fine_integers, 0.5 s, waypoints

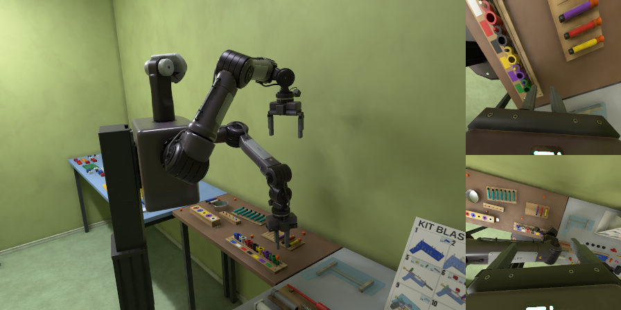R 504 -2 487, 0 0 -100, 57 -82 0, 110. L 440 -83 71, 0 -3 -100, 99 -16 1, 26. Base. Camera -94 -1100 741, 32 91 -26, 94 -34 -5
50362,-179,48701,-29941,-9405,-31,11000,43953,-8260,7138,23743,20189,-239,2581,0,0,0

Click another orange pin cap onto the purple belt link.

50358,-53,48678,-29950,-9414,-9,11000,52208,-1832,7187,13464,27545,-319,2581,0,-2,0
